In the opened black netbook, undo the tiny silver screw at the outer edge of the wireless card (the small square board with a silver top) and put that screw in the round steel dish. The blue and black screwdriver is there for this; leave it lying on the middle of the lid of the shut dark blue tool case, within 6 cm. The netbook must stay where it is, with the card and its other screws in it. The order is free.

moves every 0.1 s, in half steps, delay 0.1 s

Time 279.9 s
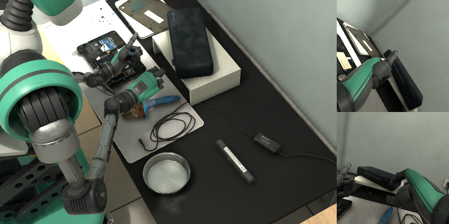C552 R469813533527567569573439530032t515523625i524570625m506570625r490540566l479539559e429784409 L462818565600498495495502400000t567406580i523458560m506459560r488465547l471457556e342785523

hold
hold
L493514493497508495500
L491508489495524493500
L489506485495536493500
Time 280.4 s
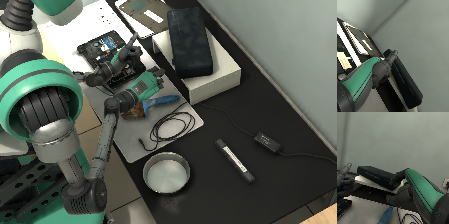C552 R469814533527567569573439530032t515523625i524570625m506570625r490540566l479539559e429784409 L462818564599498487487502401000t567406580i523458560m506459560r488465547l471457556e340784528

L492506485496538496500
L492504482497540497500
L489504482497540497500
L488504484497540497500
L486504485497540497500
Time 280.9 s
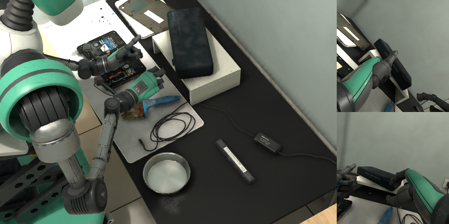C552 R469813533527567569573439530032t515523625i524570625m506570625r490540566l479539559e429784409 L459818558588497453453501412000t567406580i523458560m505459560r488465547l471457556e337777554

L486504485497540497500
L487504488496540499500
L485504487497542500500
L484504488497542500500
L485504489497542500500
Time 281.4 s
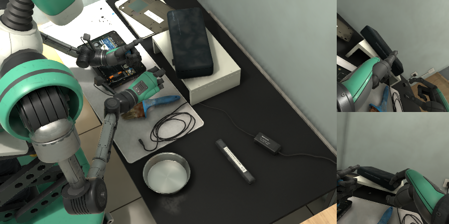C552 R469813533527567569573439530032t515523625i524570625m506570625r490540566l479539559e429784409 L455818553565496424424501435000t567406580i523458560m505459560r488465547l471457556e343768572

L484504491497542500500
L481504491499542499500
L480502493497540497500
L483502495496540499500
L483504495497542500500
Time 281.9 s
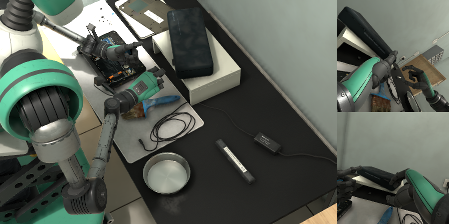C552 R469813533527567569573439530032t515523625i524570625m506570625r490540566l479539559e429784409 L449818551533495406406501466000t567406580i523458560m505459560r488465547l471457556e353763580

L480504495499542499500
L480504495499542499500
L482502500497542500500
L483502501497542500500
L482502502497542500500
